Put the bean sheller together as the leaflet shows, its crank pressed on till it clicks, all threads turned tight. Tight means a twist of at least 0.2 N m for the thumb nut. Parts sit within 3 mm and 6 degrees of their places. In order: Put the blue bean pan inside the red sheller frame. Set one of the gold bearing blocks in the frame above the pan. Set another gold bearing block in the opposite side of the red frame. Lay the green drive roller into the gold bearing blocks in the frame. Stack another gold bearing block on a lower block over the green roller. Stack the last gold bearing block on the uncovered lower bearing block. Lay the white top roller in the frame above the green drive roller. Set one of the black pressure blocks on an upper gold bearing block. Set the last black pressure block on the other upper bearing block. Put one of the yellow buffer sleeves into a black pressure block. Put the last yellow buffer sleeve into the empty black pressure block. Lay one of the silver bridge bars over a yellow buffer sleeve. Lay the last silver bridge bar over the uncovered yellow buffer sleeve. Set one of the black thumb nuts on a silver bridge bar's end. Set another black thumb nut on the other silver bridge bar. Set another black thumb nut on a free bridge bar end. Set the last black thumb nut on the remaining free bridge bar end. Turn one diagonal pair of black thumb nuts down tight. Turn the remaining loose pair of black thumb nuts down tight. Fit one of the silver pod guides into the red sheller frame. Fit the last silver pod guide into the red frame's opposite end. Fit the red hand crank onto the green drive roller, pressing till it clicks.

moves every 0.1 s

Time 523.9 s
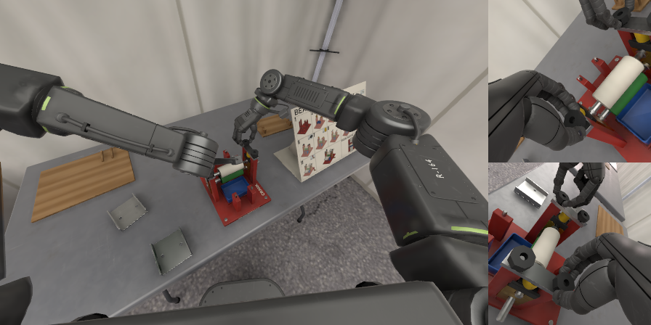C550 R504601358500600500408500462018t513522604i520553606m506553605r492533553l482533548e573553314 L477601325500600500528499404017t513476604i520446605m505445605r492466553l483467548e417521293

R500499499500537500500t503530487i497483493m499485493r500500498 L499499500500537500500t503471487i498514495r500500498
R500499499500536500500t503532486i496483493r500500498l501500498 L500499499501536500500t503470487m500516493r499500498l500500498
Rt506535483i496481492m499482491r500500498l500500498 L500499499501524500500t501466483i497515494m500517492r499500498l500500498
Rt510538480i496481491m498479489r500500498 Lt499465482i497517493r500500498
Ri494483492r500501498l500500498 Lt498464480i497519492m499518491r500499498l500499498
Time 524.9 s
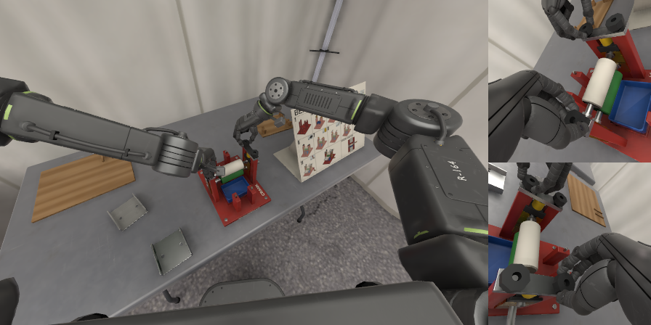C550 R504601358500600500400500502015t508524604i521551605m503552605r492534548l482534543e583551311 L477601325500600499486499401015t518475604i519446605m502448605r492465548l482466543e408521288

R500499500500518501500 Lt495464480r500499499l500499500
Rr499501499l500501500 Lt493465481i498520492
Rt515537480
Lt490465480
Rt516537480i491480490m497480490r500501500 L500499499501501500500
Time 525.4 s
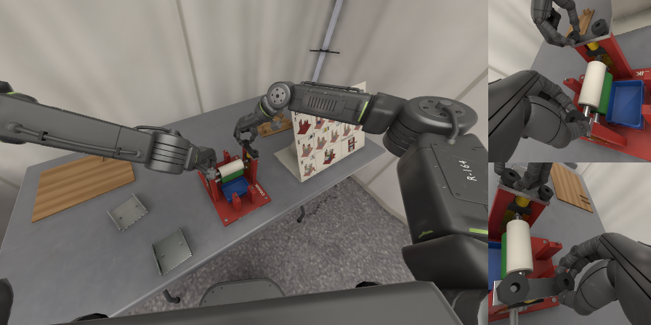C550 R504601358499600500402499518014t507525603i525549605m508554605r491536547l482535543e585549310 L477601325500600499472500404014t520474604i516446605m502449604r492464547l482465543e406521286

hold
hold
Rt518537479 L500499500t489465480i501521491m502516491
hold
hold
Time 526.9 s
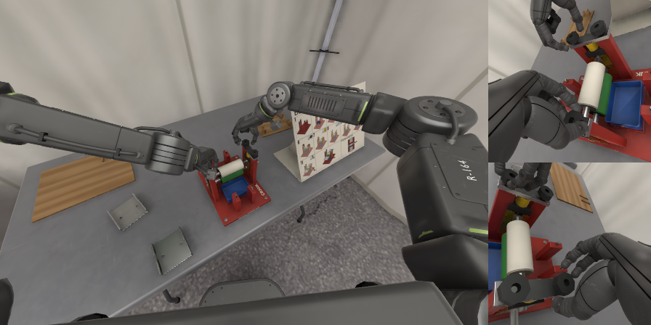C550 R504601358499600500402499518036t511515604i521564605m503563605r492534551l482533546e585549310 L477601325500600500472500404013t518473604i521449605m502447605r492464547l482465543e406521286

Ri498499501m503500501r500500502l500500502 L499499501500507500500e494505497
Rt501501500m502500500r500500502l500500501 L499499501500518500500e485510493
Rl500499502 L499499501500522500500
L499499501500518500500
Rt501500500r500500502l500500501
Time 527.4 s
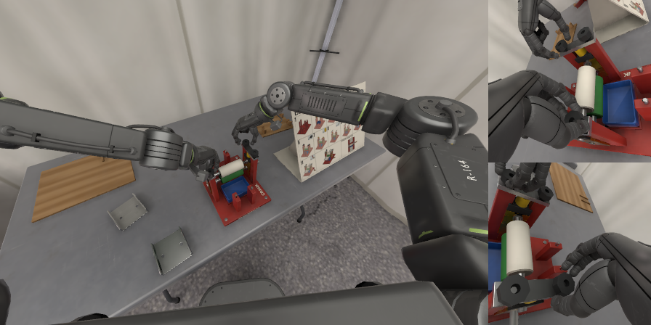C550 R504601358499600500402499518034t512516604i520562606m505563605r492534554l482532549e585549310 L478601326500600500454500411012t521473603i521449604m502447605r492464547l482465543e402523285

Rl500500501
hold
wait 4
R499500500500500499500
hold
hold
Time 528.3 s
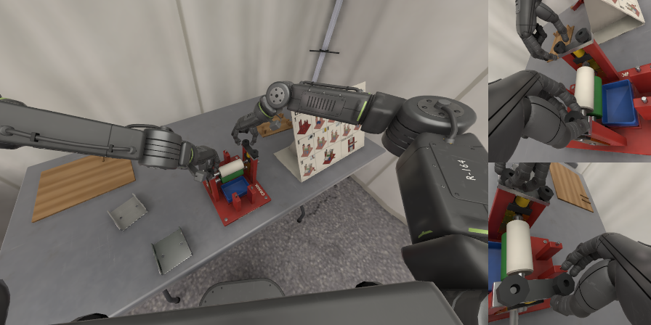C550 R504601358500600499402500518034t513516604i520562606m505563605r492534555l482532550e585549310 L477601326500600500453500412012t521473603i521449604m502447605r492464547l482465543e402523284

hold
hold
L499499500500512500500e491508496
L499499500500522500500e487513494
L499499500500522500500
L500499500
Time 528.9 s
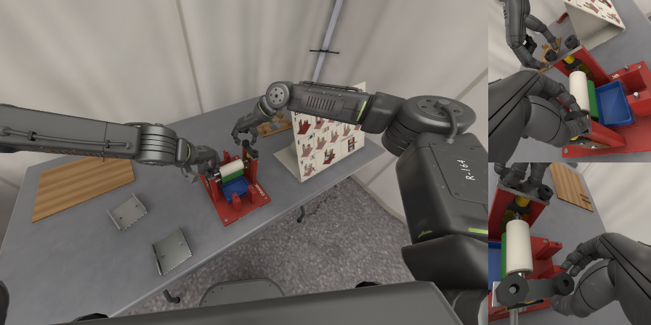C550 R504601358500600499402500518034t513516604i520562606m505563605r492534555l482532550e584549310 L478601325500600500439500420010t522471603i521449604m503447605r492464547l482465543e399526283

L499499501500507500500t488469482i498512496
L498499501t497469482i497514494m501517491
hold
hold
hold
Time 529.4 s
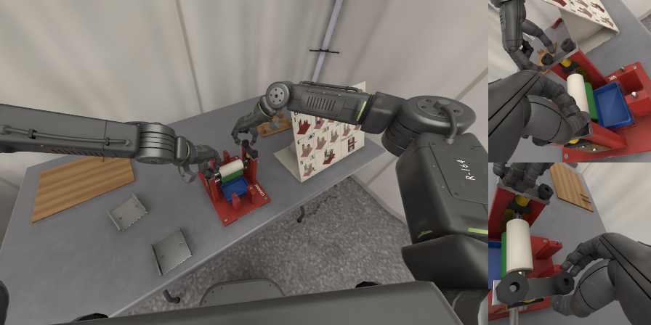C550 R504601358500600499402500518034t513516604i520562606m505563605r492534555l482532550e584549310 L478601325500600500434500424003t526465601i519451603m509448604r492464547l482465543e398527282

hold
hold
R498499498
Lt493475486
R497498497 Lt493487494i498516494m496518492
Lt493489494
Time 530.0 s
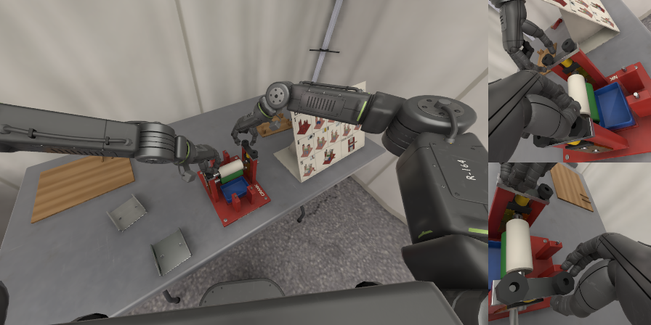C550 R504601358500600499402500518034t513516604i520562606m505563605r492534555l482532550e584549309 L478601326500600500434500425000t525451594i519452603m507450604r492464547l482465543e398526282

Lt493488493m497518491
Lt492486491i496518492m500518490
Lm501518490
L496500496m500518490
Li497518492m499518490
L498499498500500500500t492493496i498514495m500514493r499499498l500499499
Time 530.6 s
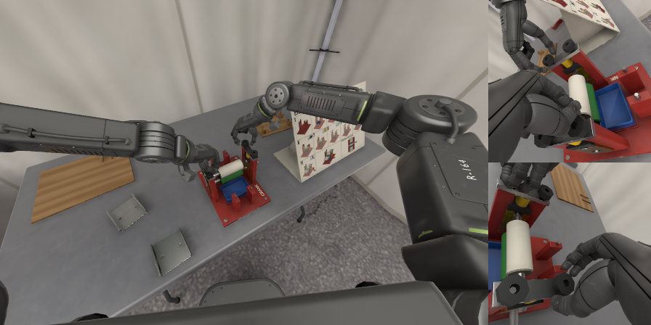C550 R504601357500600499402500518034t513516604i520562606m505563605r492534555l482532550e584548309 L478601326500600500434500425000t525450595i519452604m505452605r492464547l482465543e398526282

Lt491501500i499510497m500511495
Lt489508503i499505499m501507497l500499498
Lt490515505i502501501m503501499r500499498l500499499
Lt490515505i501499501m501501499r500500501l500501501
Lt493514506m500502499
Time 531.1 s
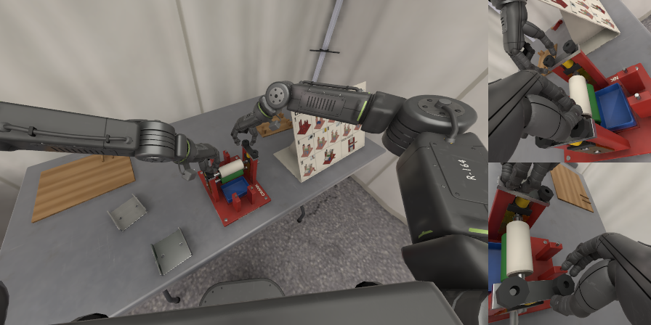C550 R504601358500600499402500518034t513516604i520562606m505563605r492534555l482532550e584549310 L478600326500600500434500425000t523456596i519451606m505451605r491463545l481464541e398526282

Lt492514506i500500499m500501499r500501501l500500502
Lt492519507i501494500m500495500r500502504l501501503
Lt492526507i501488500m500488500r500502507l501503505
Lt492528507i501488500m500487500r500502508l501502504
Lt491532508
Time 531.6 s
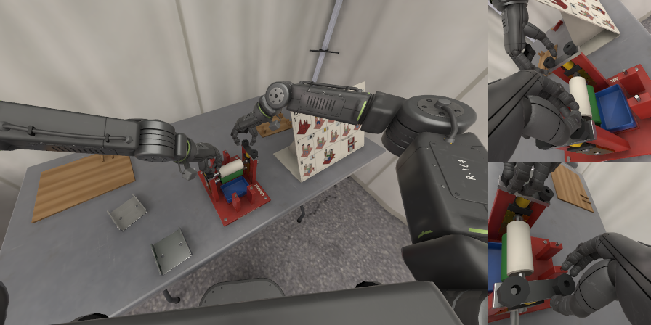C550 R504601358500600499402500518034t513516604i520562606m505563605r492534555l482532550e584549310 L478600326500600500434501425008t518462598i520441606m505442605r491466552l482467547e398526283

Lt491532507i500497499l500500501
Lt491533505l500500501
Lt490535504r500500501l500500501
Lt490535503l500500501
Lt490535502l500500501
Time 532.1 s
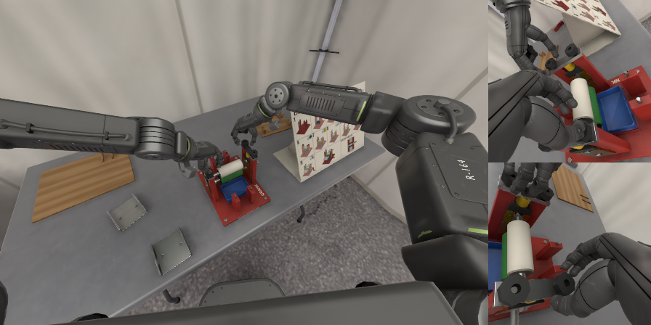C550 R503601358500600499402500518034t513516604i520562606m505563605r492534555l482532550e583549310 L478599327500600500434501425020t516471601i520438605m505437605r491466555l482467548e398525283

L493508495t490536501
L491509493t490538500l501500501
L490510492499488501500t489540500
L490510493499470501500t489542499
L493511496499453500500t491538498
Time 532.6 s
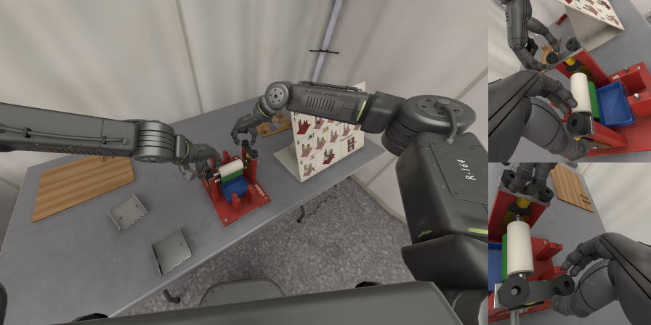C550 R503601358500600500402500518034t513516604i520562606m505563605r492534555l482532550e584549310 L477601325499600499442499418050t507500604i520438605m505437605r491466556l482467549e398527283

L498502500501444499500t503493501e525505524
L502498500502440500500t507477503e539493529
L502497499502439501500t507475503e555476529
L501498498502450501500t504485500e553472523
L500498499501468501500
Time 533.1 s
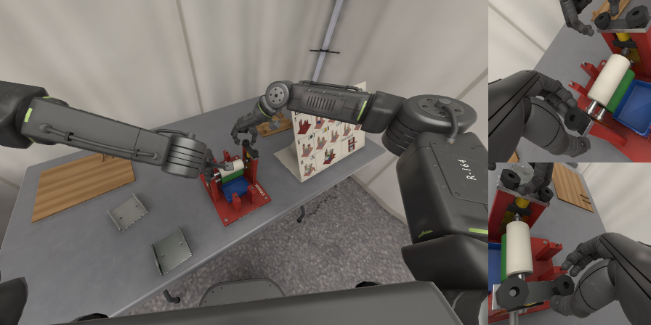C550 R504601358500600499402500518034t513516604i520562606m505563605r492534555l482532550e584548310 L477601325501600499516499401036t512487605i520438605m505437605r492466556l482467549e412524292

hold
hold
hold
Lt500501500
Lt500496500i500505500m500505500
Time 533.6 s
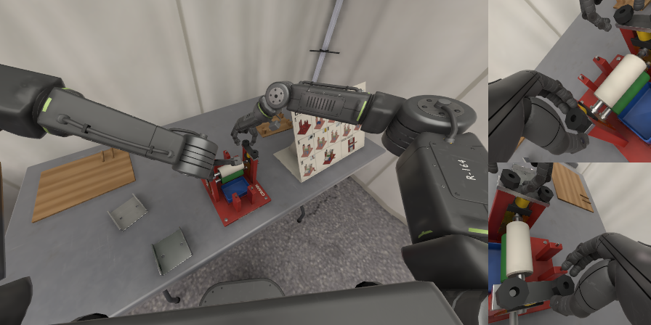C550 R504601358500600499402500518034t513516604i520562606m505563605r492534555l482532550e585549310 L477601325500600500529500404034t512484604i520438605m505437605r492466556l482467549e417521293

hold
Li500505500m500505500
Lt500496500i500505500m500505500
Lt500496500i500505500m500505500
Lt500496500i500499500m500505500
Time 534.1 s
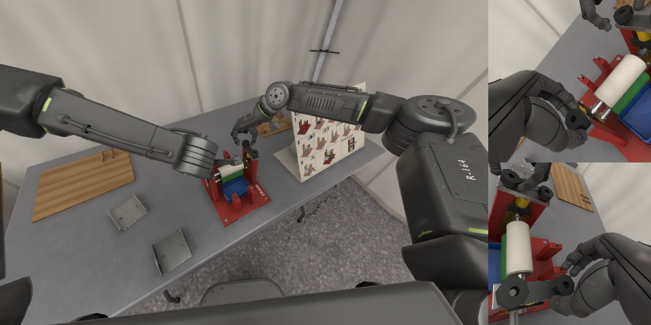C550 R504601358500600499402500518034t513516604i520562606m505563605r492534555l482532550e584549310 L477601325500600500529500404022t512479605i520443606m505444605r492466556l482467549e417521293

Lt500499500i500502500m500501500
Lt501484495i499510497m500507496r500500498
Lt503473490i498516495m499513494l500500498
Lt502476491i498514495r500500497
L500499499501512500500t503474489i497515494m499513494e494494494
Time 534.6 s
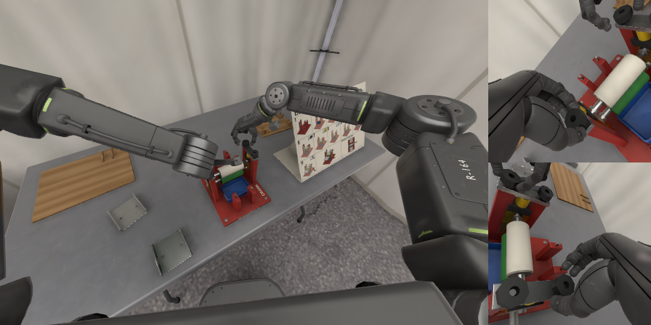C550 R504601358500600499402500518034t513516604i520562606m505563605r492534555l482532550e584549310 L477601325500600500528500404018t513476604i520445605m504446605r492466553l482467548e417521293

L500499499500532500500t503473489i497516495r500500498l501500498
L500499499500538500500t503473488r500500498e474495482
L500499498500529500500t502472488i498516495r500500498l501499498
Lt499469486i498519493m501514494r500500498l500500498
L501499499t498466483i498522491m501515493r500500498l500500498
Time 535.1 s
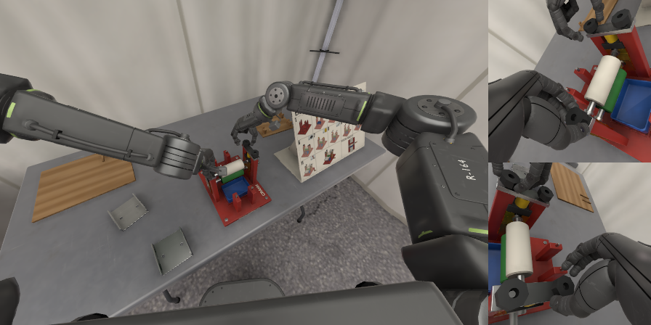C550 R504601358500600499402500518034t513516604i520562606m505563605r492534555l482532550e585549310 L477601325500600500494500400017t518475604i519444606m503448604r492467551l482466545e411520289

Lt497466482m501516492r500500498l500500498
Lt496465482r500499498
Ll500499499
hold
R502500499
Lt495465481i495520492r500499499l500499499
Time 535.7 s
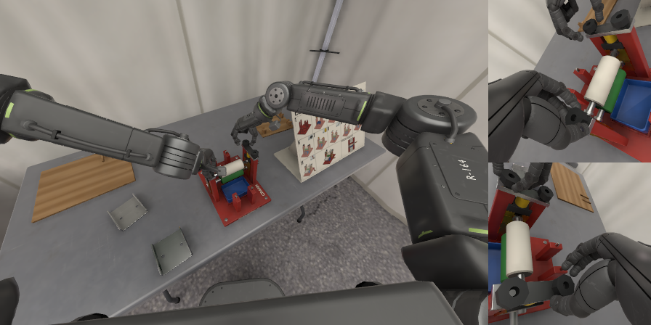C550 R504601358500600499402500518034t513516604i520562606m505563605r492534555l482532550e585549310 L477601325500600500494500400016t518475604i522446605m504448604r492466548l482465543e410520288

hold
R501499499
hold
Lt494465482r499499499
hold
L501499499500504500500
L501499499500514500500t493465481
L501499499500522500500
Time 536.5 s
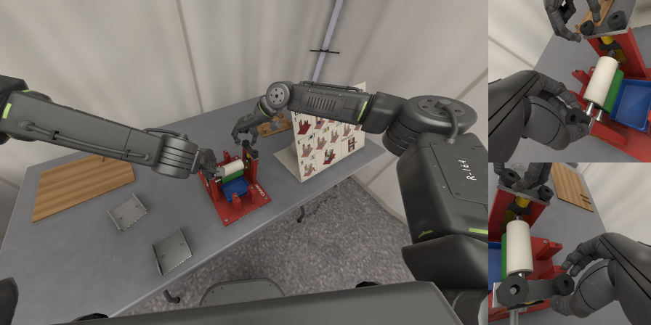C550 R504601358500600499402500518034t513516604i520562606m505563605r492534555l482532550e585549310 L477601325500600500487500401016t518475604i522446605m504447604r491464547l482464542e410520288

L501499499501521500500e482508491
L500499499
Lt491465481
hold
hold
Lt491466482i495520492m501514493
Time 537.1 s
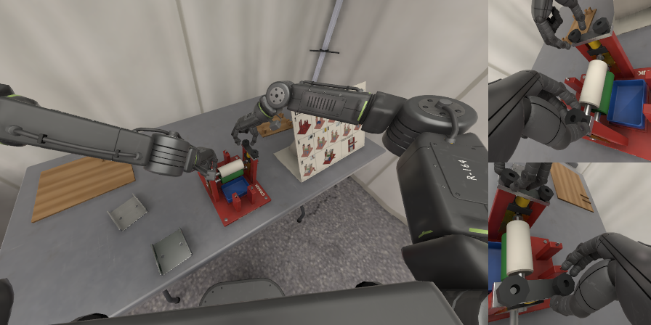C550 R504601358500600499402500518034t513516604i520562606m505563605r492534555l482532550e585549310 L477601325500600501473500404016t519475604i522445605m504448604r491464547l482464542e405522286

Lt495483494i497510497m501507497
Lt500501500i501500500m499500500
Li502499500m499500500
Lt499502500i501499500m499499500
Lt498502500i500498500m500498500
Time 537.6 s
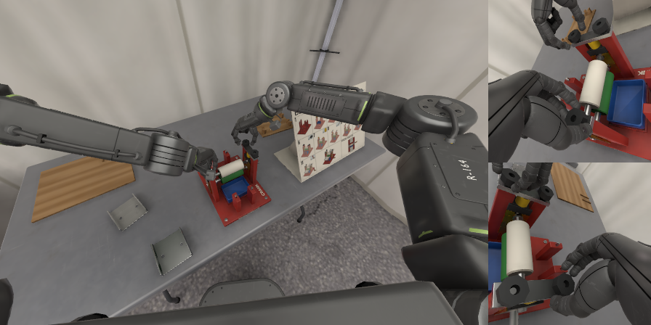C550 R504601358500600499402500518034t513516604i520562606m505563605r492534555l482532550e585549310 L477601325500600501473501404020t521477604i522443606m503447605r491464547l482464542e405522286

Lt498503500i500497500m500497500
Lt496508500i499493499m501491500r500500501l500501501
Lt495506501i499495500m501490500r500502505l501502504
Lt495504500i498497500m502494500r500501504l500501503
Lt496501500r500501506l501501505
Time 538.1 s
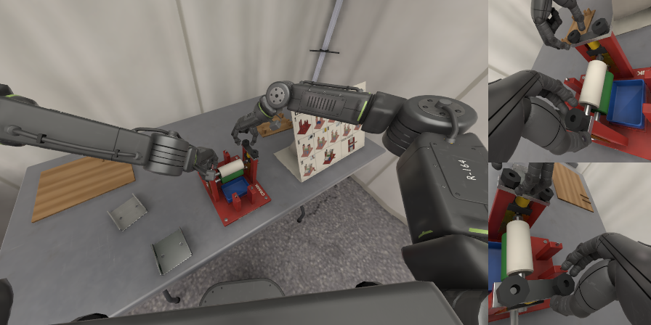C550 R504601358500600499402500518034t513516604i520562606m505563605r492534555l482532550e585549310 L477601325500600501472500404035t515484604i521437606m505437605r491466551l482466546e405522286

R500490499 L500490499l500501503
R500476499 L500476498r500501504l500500502
R500472499 L500472498r500500502l500500501
R500479498 L500478498l500500501
hold
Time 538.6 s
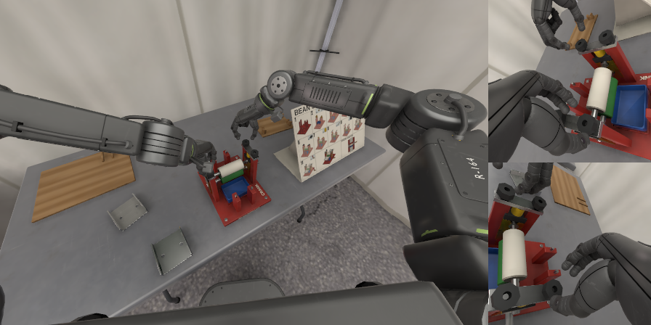C550 R504594358500600500402500518034t513516604i520562606m505563605r492534555l482532550e585546310 L477594325500600501472501404035t513485604i520437606m505437605r491466555l482467549e404518283

L500497500499500500500
Ll501500501
hold
hold
R499492478500496499500t500503500i500495500m500497500 L483487503502500499500
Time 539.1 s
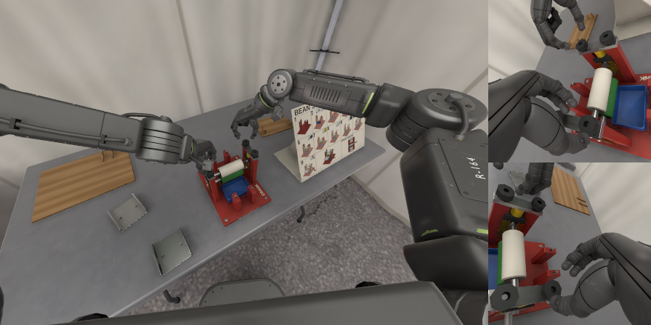C550 R504593358500600499402500518034t513516604i520562606m505563605r492534555l482532550e585546310 L476593325500600500472500404035t513485604i520437606m505437605r491466555l482467550e404517282

R497485457500492499500t500505500i500494500m500495500e513488493 L464475507504500499500e464509468
R496479440500488498500i500494500e518483490 L448465511506500498500e452513454
R494477432500487498500t500504500m500495500e517482489 L442461511507500498500e450523450
R494477430500486497500t499500500m500499500e514483490 L440460512507499498500
R494479431500486497500t500509498i499494498m500495498r500500499l501501499e509484492 L441461514507499499500
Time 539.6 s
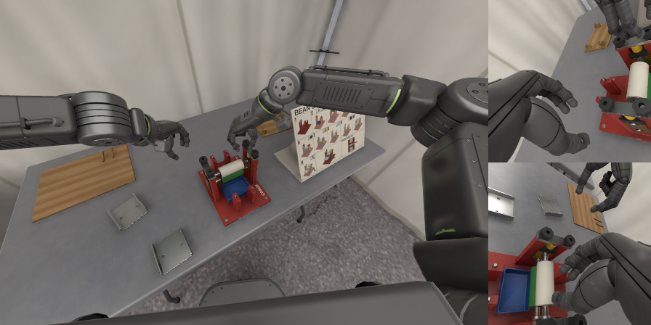C550 R502586335503600501400503502023t513521604i520556606m505557605r492534555l482532550e591540306 L457580331503600508473508404035t513485604i520437606m505437605r491466555l482467550e388523267

R491484431499486497500t500501500i500500499m500499500r500499500l501500500e504485495 L441461514506499499500
R486490432499485497500t501506499i500497499m500497499e496488500 L442461514506500499500
R478502434499484497500t501512497i499495499m500494499r500500498l500500499e483492507 L441460513507500499500
R470514440500483497500t500501500i500501500m500499500r500501500l500501500e470498514 L441461513507500498500
R463526450500483498500t499495501i500504501m500503501r500500501l500500501e459504519 L441461513507499498500
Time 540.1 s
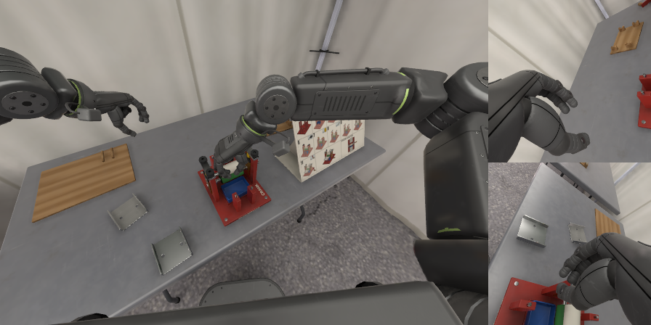C550 R494585310507600502402507481009t513530603i519552604m505552604r492534554l482533549e589535307 L433565337505598516473517405035t513485604i520437606m505437605r491466555l482467550e378530250

R458536459500484498500t499492502l500500501e451508521 L442461513507499499500
R456543467500485498500 L442460513507499499500
R455547472501486498500 L442460513507500499500
R455548475501486499500 L442460513507500499500
R455549476501486499500 L446462512506500499500
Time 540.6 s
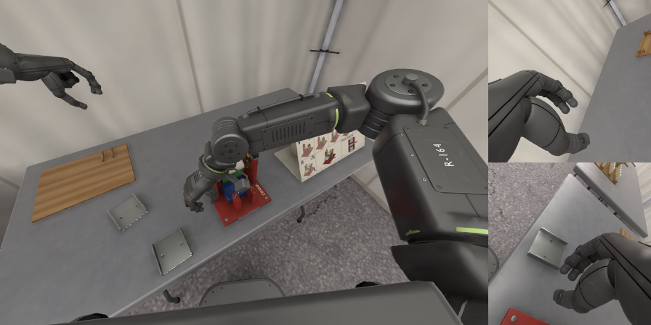C550 R478600299510599504407511464020t512523604i520556605m505556605r492534556l482533550e568540314 L412550343508597524474525407035t513485604i520437606m505437605r491466555l482467550e376534244

R455549477501486499500 L461472508505499499500
R455549477501487499500e437530502 L479484504
R454549477501487499500
R457547478502488499500e444537493
R469534484501491499500
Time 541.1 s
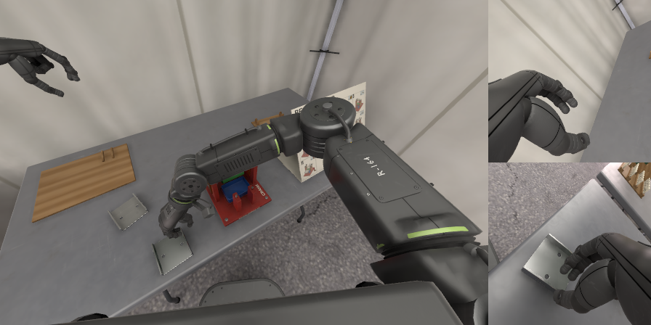C550 R459622290512599507417514446020t512523604i520556605m505556605r492534556l482533550e544553316 L402544345509595528475530408035t513485604i520437606m505437605r491466555l482467550e376534244

R483519491501495500500
hold
hold
hold
hold
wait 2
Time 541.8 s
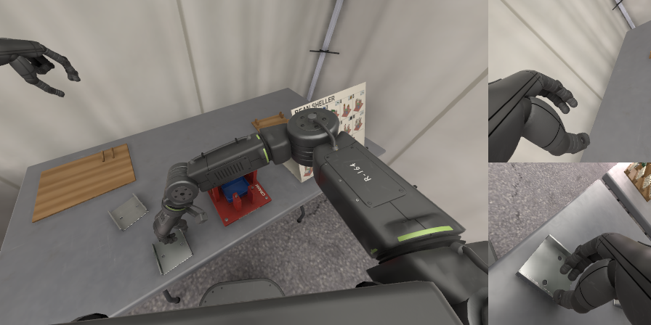C550 R456625289511599508418514444020t512523604i520556605m505556605r492534556l482533550e538558315 L402544345508595528475530408035t513485604i520437606m505437605r491466555l482467550e376534244

R501500500 L502499499
hold
hold
L502499499
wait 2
R500516500e499522497
R499533500e500540494
R499544500e502555490
